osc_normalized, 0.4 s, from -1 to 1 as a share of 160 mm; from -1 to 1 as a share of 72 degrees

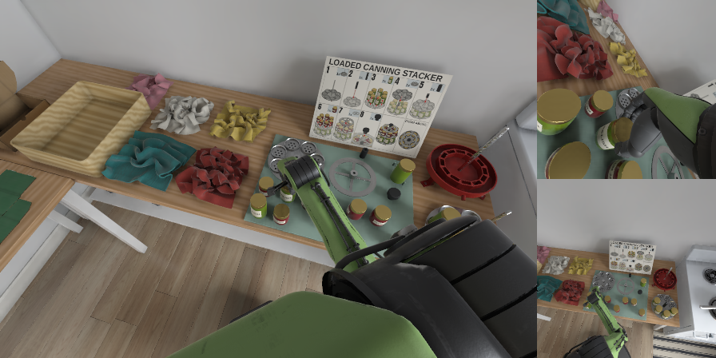R 462 -264 93, -7 -14 -99, 99 -15 -5, 42, tips 15 17 124, 24 74 125, 6 74 125, -10 41 60. Base. Head -25 57. Camera 113 -30 763, 49 -23 -84, -42 -91 0

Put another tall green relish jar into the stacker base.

[0.011, -0.025, 0.248, -0.001, -0.015, -0.029, 0.42, 0.000, 0.000, 0.000, 0.000, 0.000, 0.000, 0.000, 0.000, 0.000, 0.000, 0.005, -0.016, 0.000, 0.000, 0.000, 0.000, 0.000]
